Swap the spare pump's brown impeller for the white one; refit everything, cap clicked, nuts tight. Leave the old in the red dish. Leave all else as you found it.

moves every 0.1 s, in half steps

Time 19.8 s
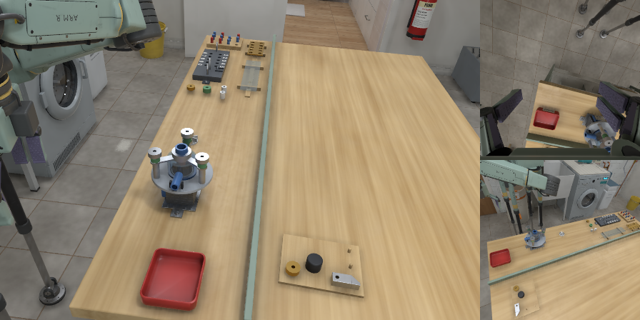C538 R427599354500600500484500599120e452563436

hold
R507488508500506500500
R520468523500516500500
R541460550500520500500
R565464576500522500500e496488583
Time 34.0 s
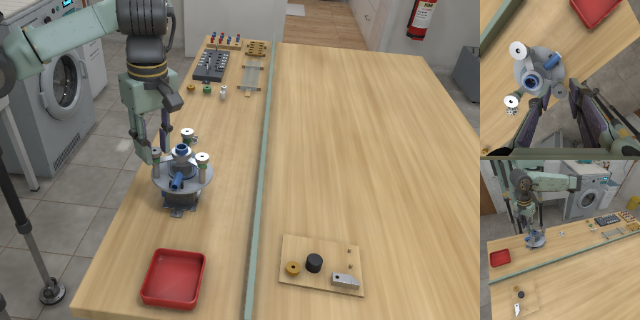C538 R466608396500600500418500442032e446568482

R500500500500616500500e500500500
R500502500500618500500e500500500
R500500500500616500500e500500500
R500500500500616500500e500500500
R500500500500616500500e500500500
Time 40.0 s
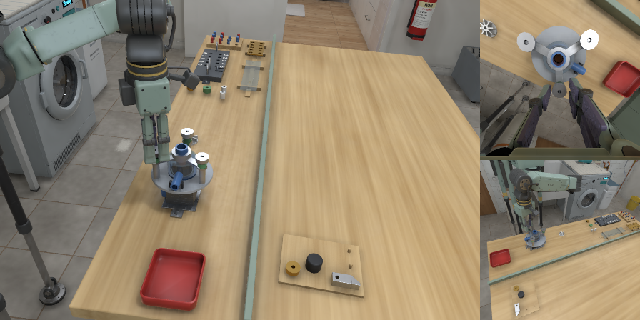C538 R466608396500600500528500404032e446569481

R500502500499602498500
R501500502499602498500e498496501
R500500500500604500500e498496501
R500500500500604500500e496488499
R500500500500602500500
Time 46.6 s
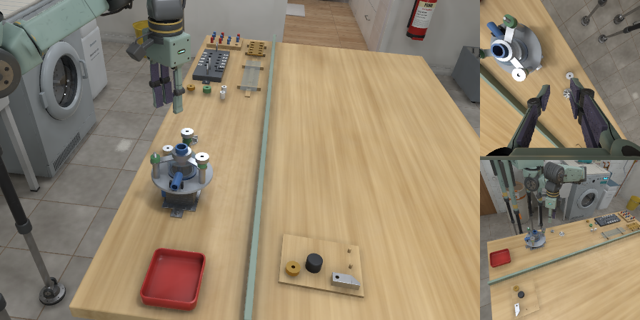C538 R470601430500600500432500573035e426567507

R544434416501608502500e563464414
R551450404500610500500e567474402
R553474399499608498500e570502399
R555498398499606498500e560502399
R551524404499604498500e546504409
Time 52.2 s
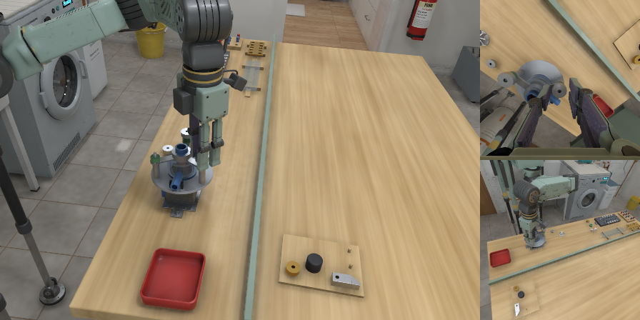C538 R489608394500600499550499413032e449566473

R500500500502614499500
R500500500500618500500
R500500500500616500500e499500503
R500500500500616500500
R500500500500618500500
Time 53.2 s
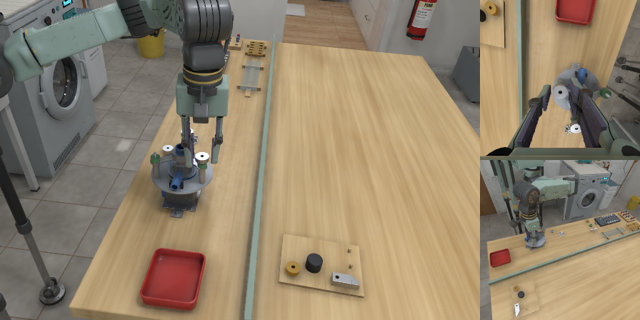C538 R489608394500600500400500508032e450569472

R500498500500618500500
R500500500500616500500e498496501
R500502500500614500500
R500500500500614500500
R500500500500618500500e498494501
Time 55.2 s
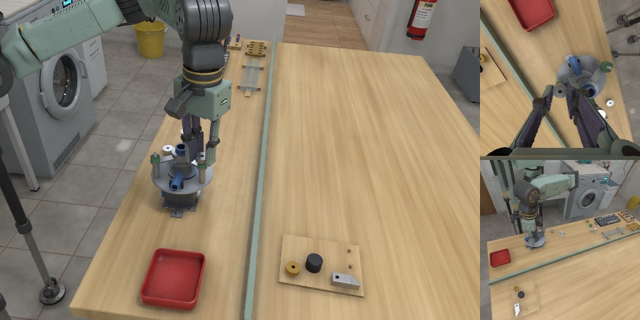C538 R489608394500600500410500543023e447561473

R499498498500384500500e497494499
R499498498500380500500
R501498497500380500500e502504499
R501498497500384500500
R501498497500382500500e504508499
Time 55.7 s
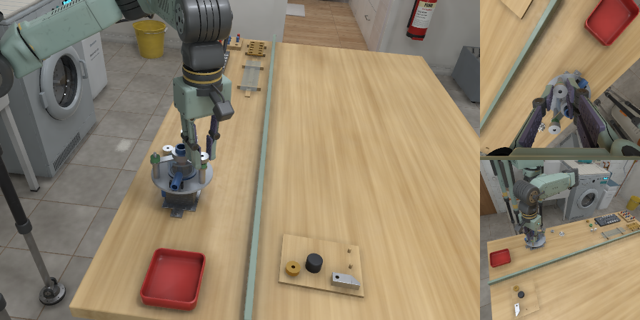C538 R489608394500600500420500439023e446559472

R501498497500382500500
R501498497500380500500e502506499
R501498497499384498500e503506501
R501498497499382498500
R502498499500382500500e500498500
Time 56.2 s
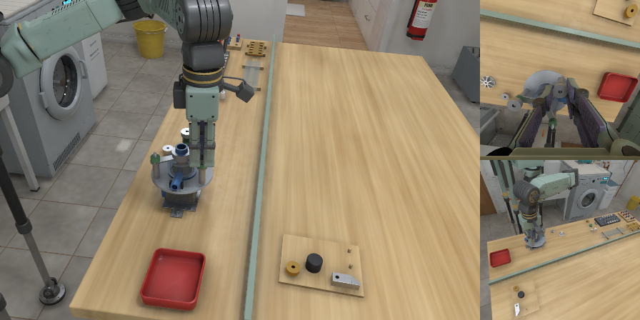C538 R489608394500600500519500402023e446559472

R502498499500382500500e502504499
R502498499500384500500e504508499
R502498499500380500500
R502498499500382500500e492482496
R502498499500382500500
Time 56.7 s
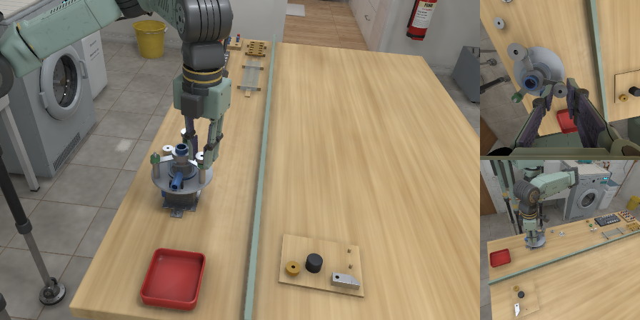C538 R489608394500600500596500473023e445558472

R502498499500410500500e497490497
R502498499500456500500
hold
hold
R502498499500500500510
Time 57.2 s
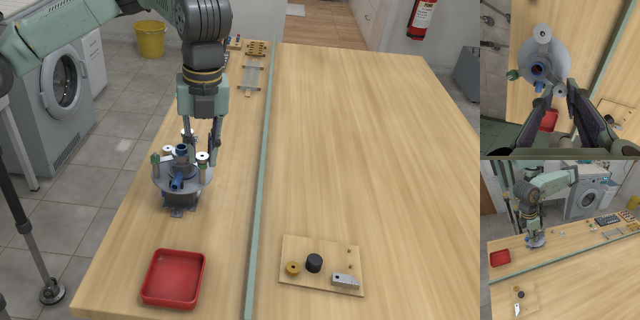C538 R489608394500600499599500514023e445557472

R502498499500500500509
hold
hold
R498502501500510500500
R500502500502550499500
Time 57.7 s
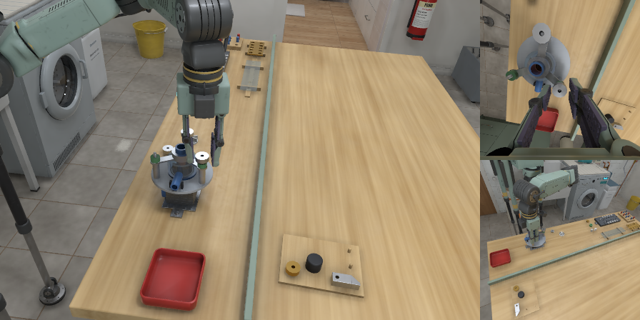C538 R489608394500600499599500512032e445557472

R500500500502594499500
R500500500500616500500
R500500500500618500500
R500500500500616500500e515534499
R500500500500616500500
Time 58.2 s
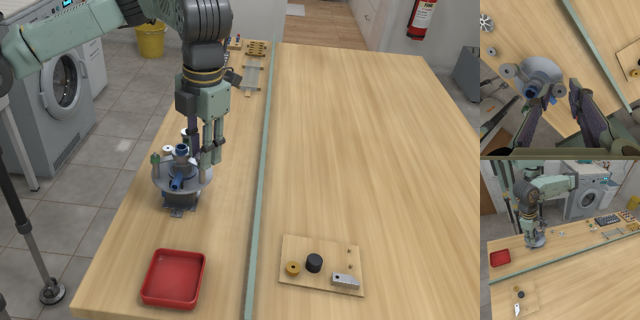C538 R489608394500600500564500423032e448564472

R500500500500620500500
R500500500500618500500
R500502500500618500500e504516501
R500500500500618500500e500500500
R500500500500620500500
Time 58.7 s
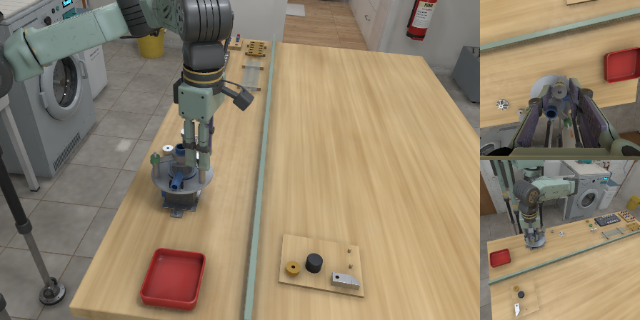C538 R489608394500600500459500409032e450569472

R500500500500616500500e498498501
R500502500500616500500e496492501
R500498500499616498500
R500498500500620500500e501504502
R500502500500620500500e498496501
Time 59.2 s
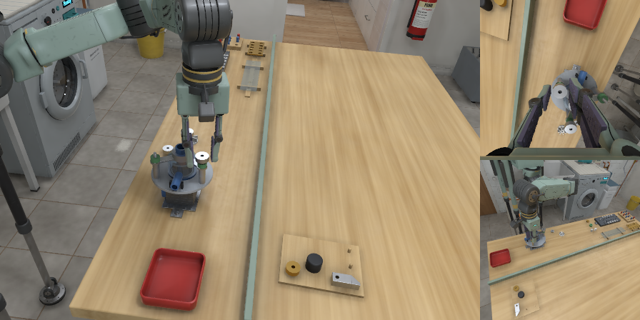C538 R489608394500600500400500495032e450569472

R500500500500618500500
R500500500500618500500e500500500
R500500500500618500500e498494501
R500500500500620500500
R500500500500618500500e502506499
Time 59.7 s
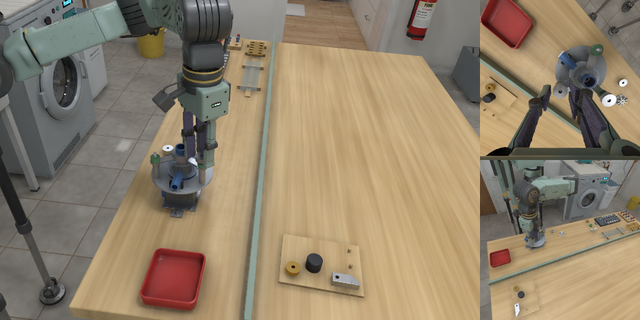C538 R489608394500600500451500587032e450570472

R500502500500618500500e498494501
R500500500500620500500
R500498500500618500500e504508499
R500500500500618500500e498494501
R500500500500612500468
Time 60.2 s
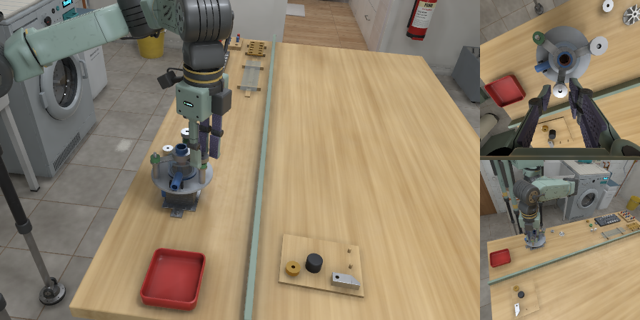C538 R489608394500600500557500582032e450569472

R500500500500568500500
hold
hold
R500500500500492500500
R501500502500452500500
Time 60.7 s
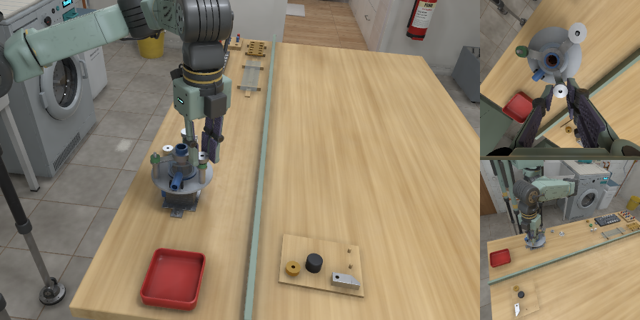C538 R489608394500600500577500564024e450570472

R501500502500408500500
R501500502500384500500
R500500500500380500500e486466502
R500500500500380500500
R500498500500380500500
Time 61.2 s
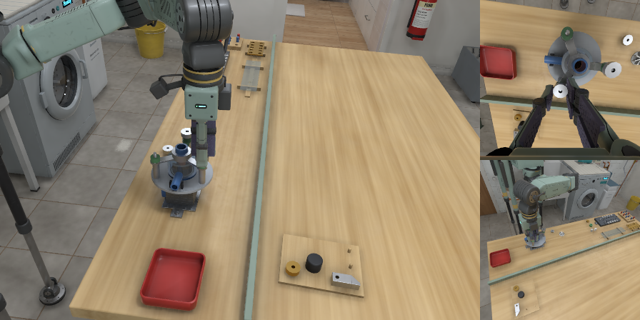C538 R489608394500600499489501599023e448563473

R500498500500382500500
R500498500501382502500e496490499
R500498500501382502500e499496498
R499498498500384500500e501500497
R499498498500384500500e502502499
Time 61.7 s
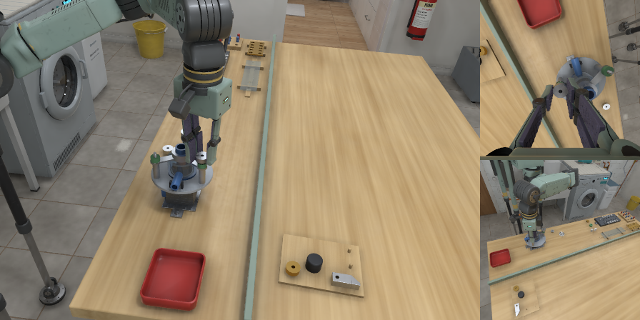C538 R489608394500600500406500534023e446560473

R499500498500382500500e499498498
R499500498500384500500e500502500
R499498498500382500500
R499498498500382500500e502502499
R501498497500382500500
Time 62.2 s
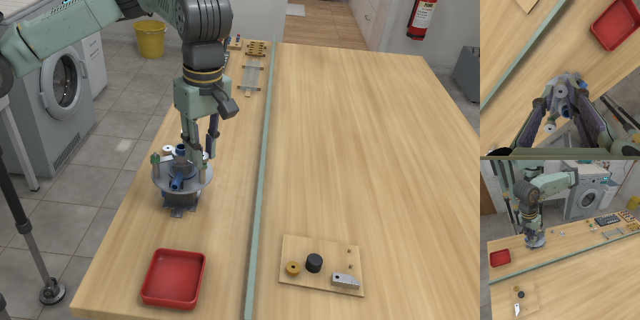C538 R489608394500600500428500431023e446560473

R501500497500384500500e502504499
R501500497499382498500e501504502
R501500497499382498500e500500500
R501500497499382498500e500500500
R503500497500382500500e497496499
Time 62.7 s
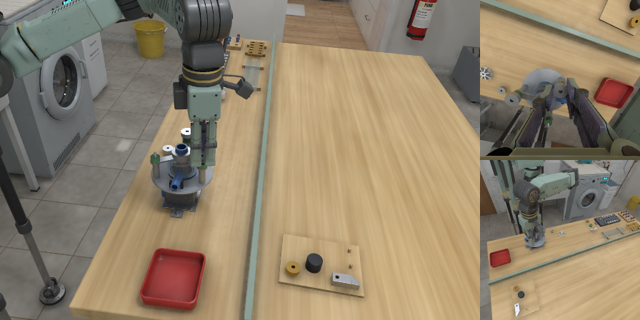C538 R488608394500600500530500405023e446560473

R503498497500384500500e500502500
R504500499499384498500
R502500499500384500500e502502499
R502500499500380500500e502502499
R502500499500390500500
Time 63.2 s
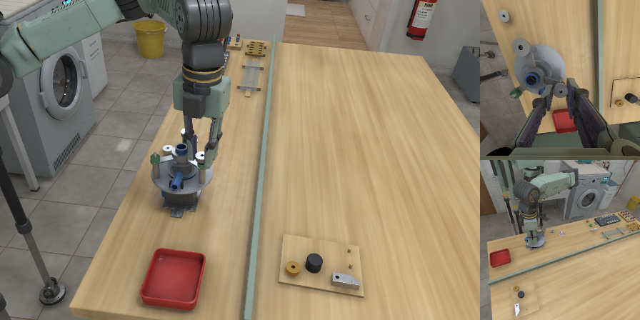C538 R488608394500600500599500483023e446560473

R502500499500430500500
hold
hold
hold
R502500499502500499510
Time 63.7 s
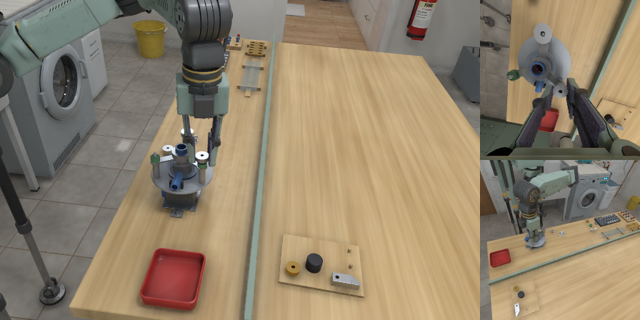C538 R488608394500600500599500514023e445557472

R502500499500500500509
hold
R501500502
R500500500500524500500
R500500500500566500500
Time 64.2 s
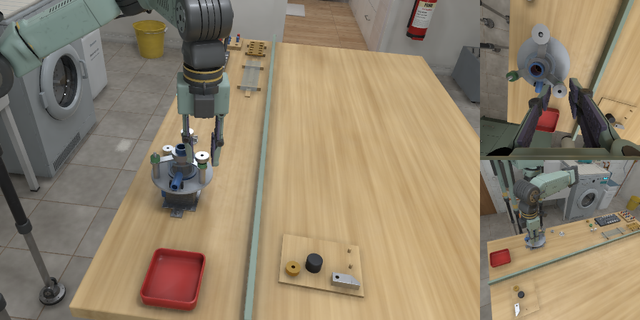C538 R489608394500600499600500507032e445558472

R500500500500594500500
R500500500500604500500e513532502
R500500500499604498500
R500500500499602498500
R498500501502606499500
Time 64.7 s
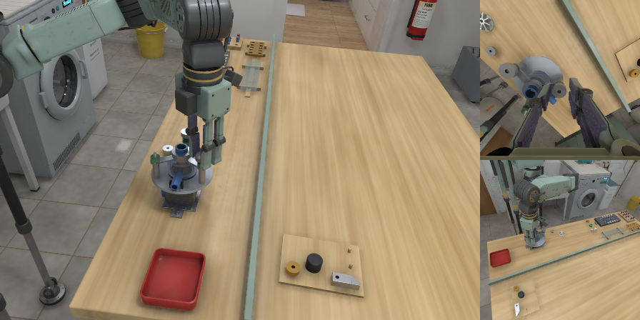C538 R489608394500600499565499424032e448565473

R500500500502606499500
R500500500500602500500
R500500500500604500500
R500500500500602500500e500502500
R500500500500604500500
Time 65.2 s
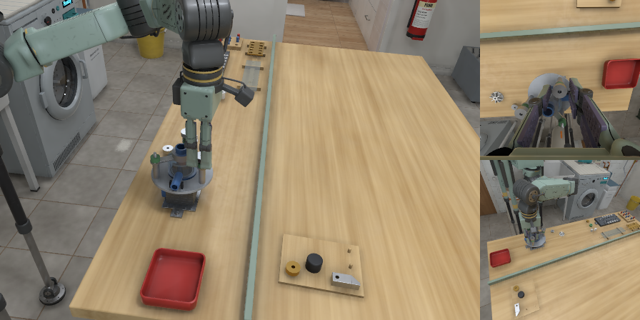C538 R489608394500600500474500404032e450569472

R500500500500606500500
R500500500500606500500e498496501
R500502500500606500500e496488501
R500500500500602500500
R500500500500580500468
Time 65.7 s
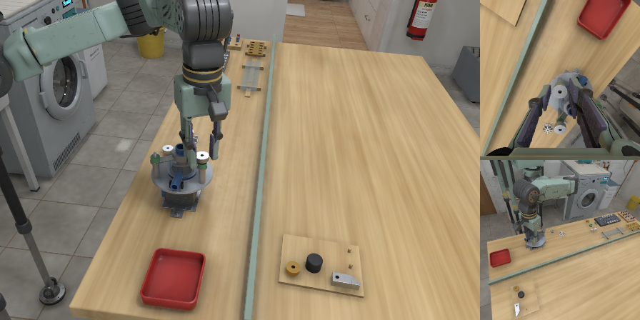C538 R489608394500600500405500469032e450569472

R502500499500538500500
hold
R500500500500500500500
R500500500500476500500
R500500500500430500500
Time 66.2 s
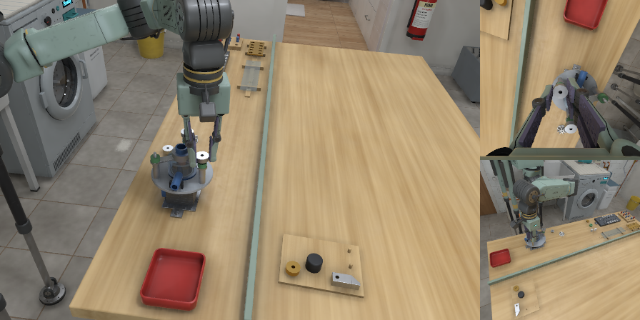C538 R489608394500600500402500479024e450570472

R500498500500400500500
R500498500500390500500
R500498500500388500500
R499496498500390500500
R499496498500388500500
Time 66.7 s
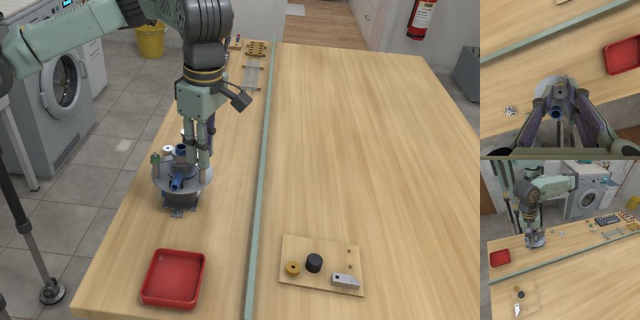C538 R489608394500600500465500406023e448563472

R499496498500390500500
R499496498500388500500e493484498
R499494498500390500500e502502499
R499494498500388500500
R501494497500388500500e501502497
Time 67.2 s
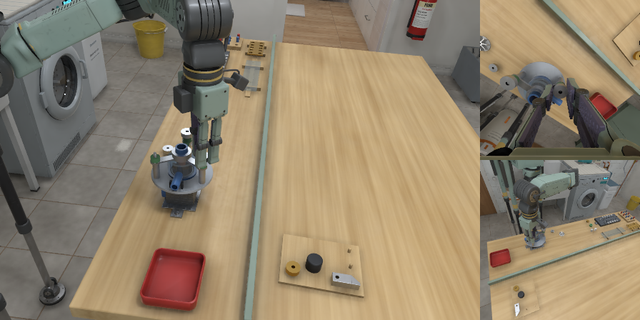C538 R489608394500600500563500422023e446559473

R501494497500388500500
R501496497500390500500e494484496
R499496498500414500500
R501498497499456498500
hold
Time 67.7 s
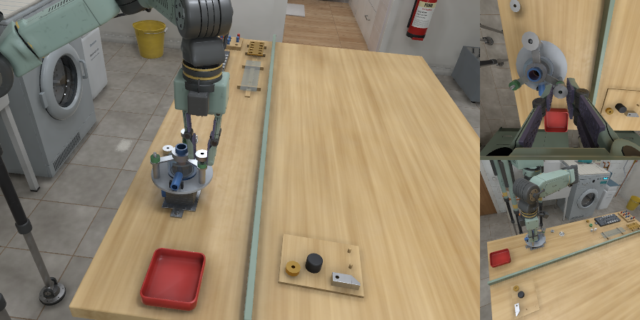C538 R489607394500600500600500492023e445557472

R502500499500500500500
hold
hold
R501480502500508500500
R501462510500520500500
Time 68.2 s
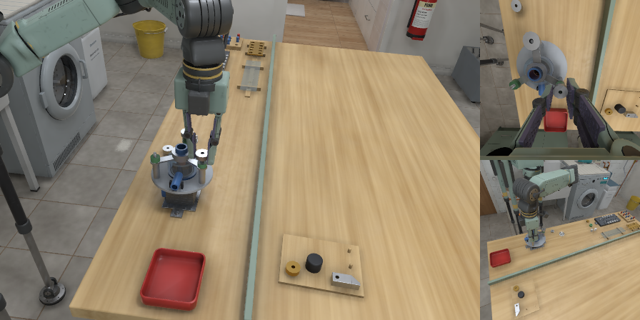C538 R489605394500600500600500491023e444556472

R501464542500546500500
R503476575500570500500
R504490602500590500500
R504502616500602500500
R504510621500608500500e473552585
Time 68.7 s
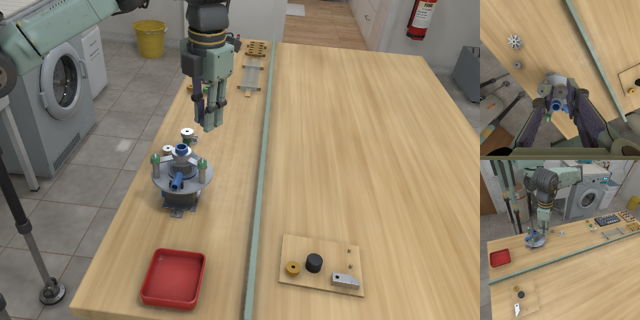C538 R489600415500600499571499430023e439560488

R504518621500608500500e471556579
R505528618502610499500e468556571
R504536616502610499500e461550567
R503550606502606499500e452526560
R504562596502604499500e444504554
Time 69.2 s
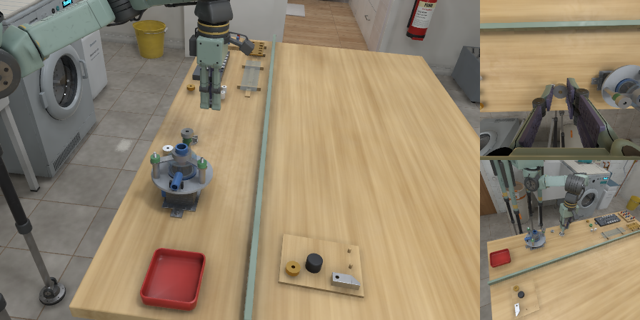C538 R491609447500600499477499403023e428574508

R502578577502604499500e451502543
R501594563500604500500e467532536
R500592540500594500500
R502580520500576500500
R501560508502550499500
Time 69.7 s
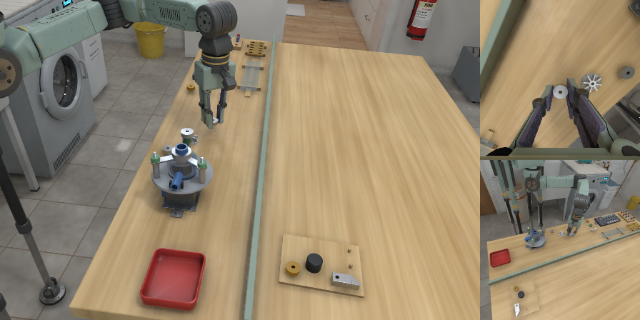C538 R491632462500600500410500456023e420583517

R501536502500522500500
R500520500500508500500
R499510498500502500512
R499504498
hold
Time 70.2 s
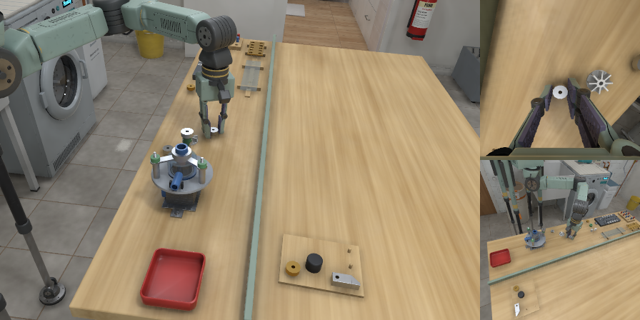C538 R491637462500600500406500466030e420586517

hold
hold
hold
R500476500500512500500
R499448498500530500500
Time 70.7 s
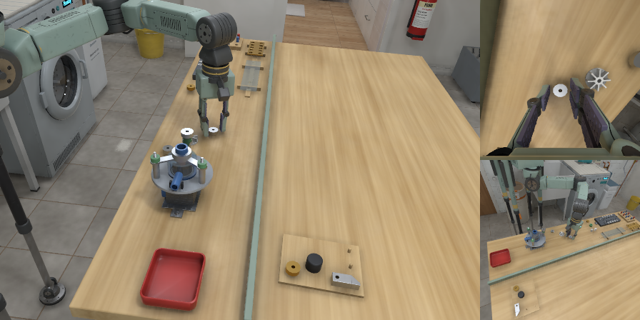C538 R491634462500600500404500472035e420585517

R498424492499562498500
R496414487500590500500e498442488
R494412475500604500500e508440479
R491414461500608500500e508438474
R488428445500606500500e517452469
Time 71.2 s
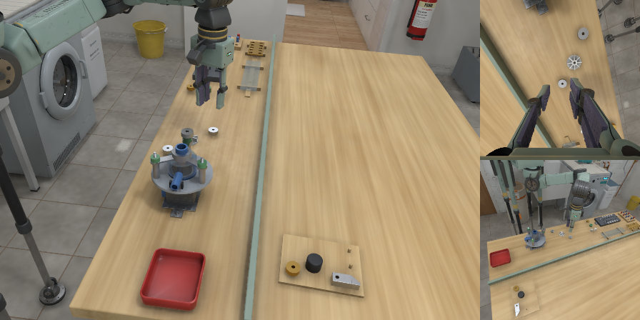C538 R489611455500600500417500556035e421571513

R485440433500604500500e527474468
R482452424500606500500
R480464418500606500500e534484462
R480478412500606500500e532478456
R479486410500604500500e538492454
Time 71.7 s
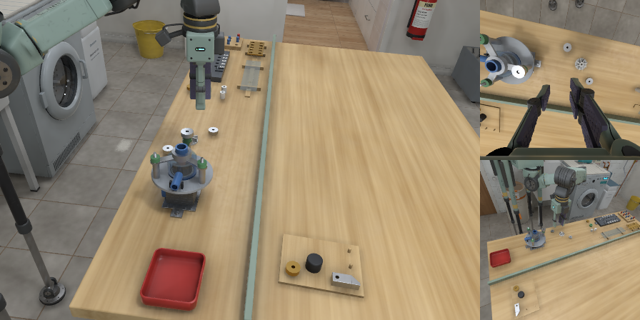C538 R484601433500600500501500600035e430565503

R479494408500606500500
R478504413500604500500
R484522432500592500500
R490534455500572500500
R495536478498540501500e511518494
